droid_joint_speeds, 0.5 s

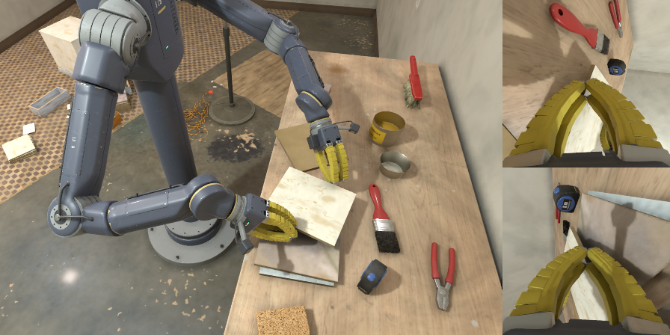R joints -15 47 18 119 60 -58 114, 530 -525 943, 85 5 -52, -52 -4 -85, 0. L joints 68 -8 -86 67 -141 41 -79, 650 -348 944, 37 -72 -59, 27 -52 81, 0. Camera 493 -933 1640, -10 65 -75, 99 14 -1

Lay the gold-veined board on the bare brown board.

[0.27, -0.58, -0.35, 0.49, -0.68, -0.84, 0.68, 1.00, 0.08, 0.32, -0.05, 0.12, 0.69, -0.16, -0.62, 1.00]
